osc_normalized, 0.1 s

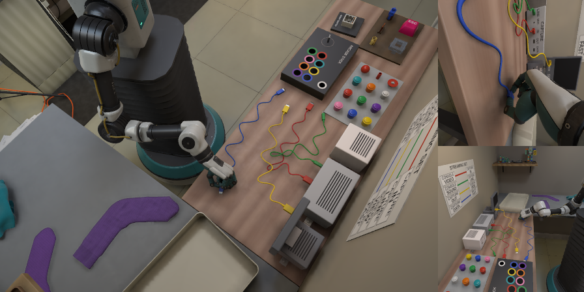R 421 -442 5, 5 -63 -77, 100 7 0, 4, tips 18 33 106, 18 59 108, 7 44 65, -9 41 58, -21 40 53. Base. Camera 565 -708 1012, -17 39 -91, 97 22 -9

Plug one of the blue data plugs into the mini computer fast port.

[0.023, 0.005, 0.084, 0.005, 0.000, 0.037, 1.00, -0.005, -0.016, 0.010, -0.006, 0.015, 0.011, 0.000, 0.003, -0.006, 0.000, 0.000, 0.000, -0.003, 0.007, -0.005, 0.000, 0.000, 0.000]
